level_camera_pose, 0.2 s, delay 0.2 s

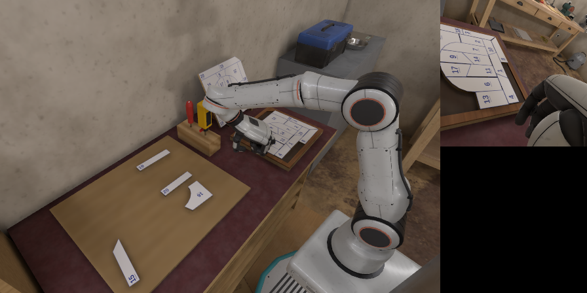R 130 675 713, 0 100 3, 100 0 6, 29, tips 24 32 154, 23 101 157, 8 62 105, -14 57 94, -30 56 85. Base. Camera 744, 1 67 74, 100 -1 0
R532669428500600503600500506029t500500500i500500500m500500500r500500500l500500500 B500500500

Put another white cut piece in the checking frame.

R510670415498600502593501536029t500501501
